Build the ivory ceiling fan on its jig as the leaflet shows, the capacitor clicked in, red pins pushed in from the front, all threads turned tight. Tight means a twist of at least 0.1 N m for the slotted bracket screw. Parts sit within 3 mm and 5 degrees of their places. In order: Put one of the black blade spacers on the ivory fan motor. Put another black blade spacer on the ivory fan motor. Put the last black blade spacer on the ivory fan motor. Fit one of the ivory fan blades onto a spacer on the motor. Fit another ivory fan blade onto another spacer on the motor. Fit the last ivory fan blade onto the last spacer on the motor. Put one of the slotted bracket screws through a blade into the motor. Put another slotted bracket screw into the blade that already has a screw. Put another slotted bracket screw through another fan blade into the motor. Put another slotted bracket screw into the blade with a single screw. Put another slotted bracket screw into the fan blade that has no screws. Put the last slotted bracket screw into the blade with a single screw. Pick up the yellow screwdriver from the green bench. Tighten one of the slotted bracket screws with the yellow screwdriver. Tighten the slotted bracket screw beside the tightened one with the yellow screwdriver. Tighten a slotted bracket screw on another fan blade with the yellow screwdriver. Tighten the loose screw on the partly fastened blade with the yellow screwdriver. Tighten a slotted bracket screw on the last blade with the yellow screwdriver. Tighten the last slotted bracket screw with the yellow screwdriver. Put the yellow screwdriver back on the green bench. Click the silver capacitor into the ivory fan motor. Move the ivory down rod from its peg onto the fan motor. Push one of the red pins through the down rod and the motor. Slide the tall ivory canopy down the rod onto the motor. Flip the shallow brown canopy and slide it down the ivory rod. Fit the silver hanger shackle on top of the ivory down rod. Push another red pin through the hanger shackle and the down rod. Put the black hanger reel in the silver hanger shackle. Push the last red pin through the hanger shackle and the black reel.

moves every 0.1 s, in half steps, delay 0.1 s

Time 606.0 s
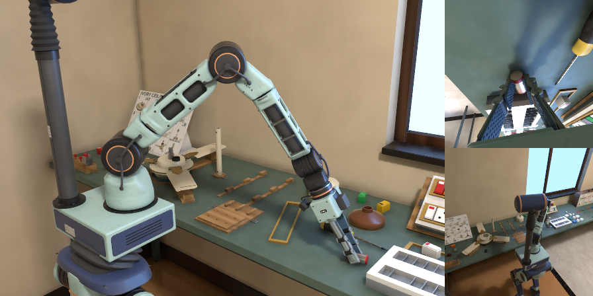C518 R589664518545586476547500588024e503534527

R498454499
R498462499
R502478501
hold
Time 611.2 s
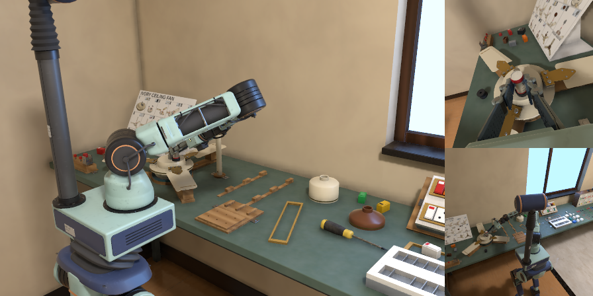C518 R452640674437552558567500574024e517565557

R501512498
R501514498
R500518500
R500518500
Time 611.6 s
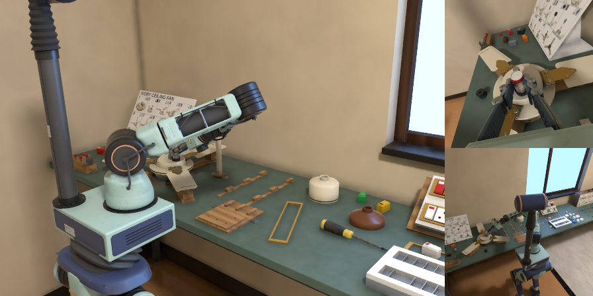C518 R452641674437551558567500574024e517567557

R500522500
R500526500
R500528500
hold
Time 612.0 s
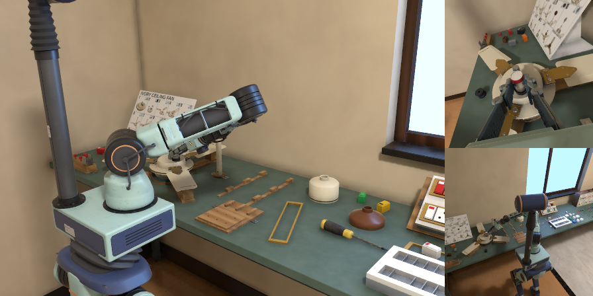C518 R452643674436550558567499574024e518569557

hold
R500514500
R500508500
R500502500
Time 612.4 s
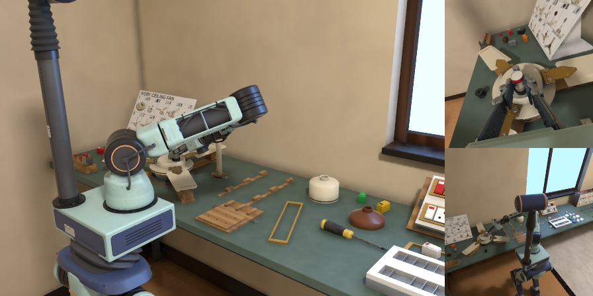C518 R452643674437551558567499574024e518569557

R500496500
hold
hold
hold
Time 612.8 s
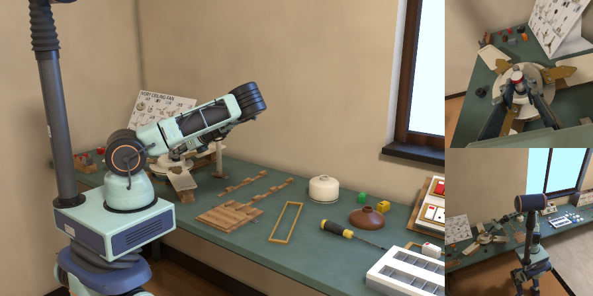C518 R452643674437552558567500574024e517567558

R500498500500500500516
hold
hold
hold
R501498498
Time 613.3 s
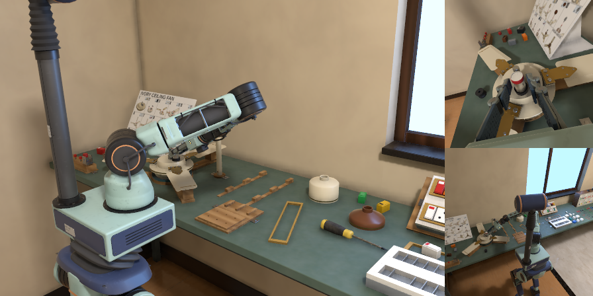C518 R452642674437552558567500574040e517567558

R501478498
R500456500
R502442501497498498500
R511440502492496490497
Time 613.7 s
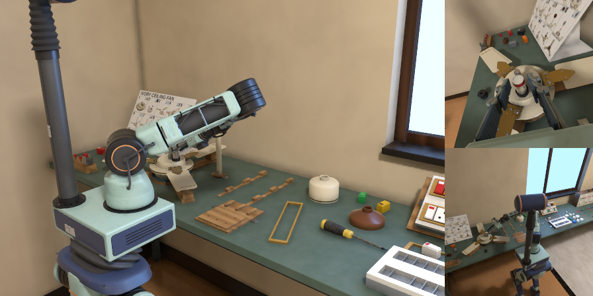C518 R452636674437552557567500574040e515560556

R538440508479492474500
R568440513465490458500
R591436519459492449500
R605436518458496447500
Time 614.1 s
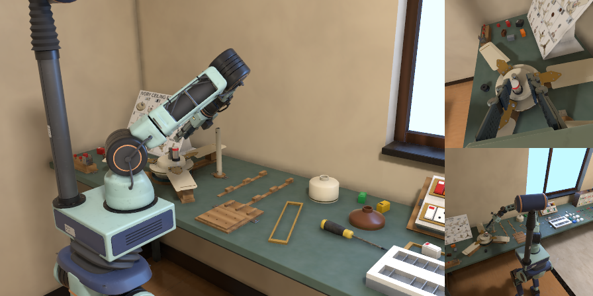C518 R463622676448575542563499578037e496537566

R612440518457502446500
R611444517456506447500
R596458515460508452500
R574478510465508458500
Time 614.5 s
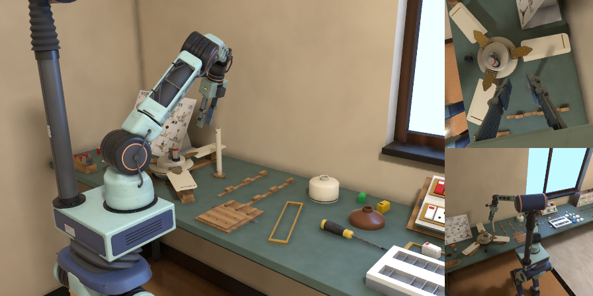C518 R486609679482597514563500577037e480537586

R542504506478506471500
R513526502490504486500
R506524499
hold
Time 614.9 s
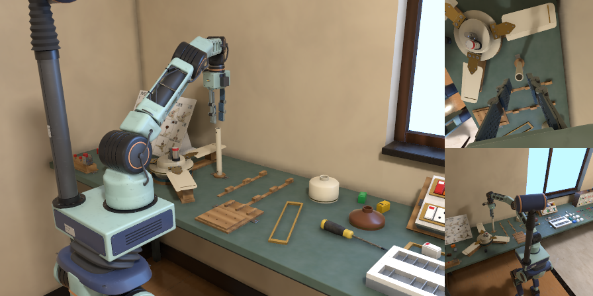C518 R493610680499600501567500575037e475542594

hold
hold
R500514500
R500526500
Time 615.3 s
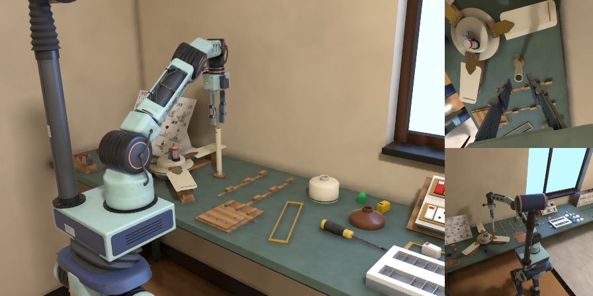C518 R493611680499600501566500575037e475542594

R500530500
R500530500
R500530500
R500530500
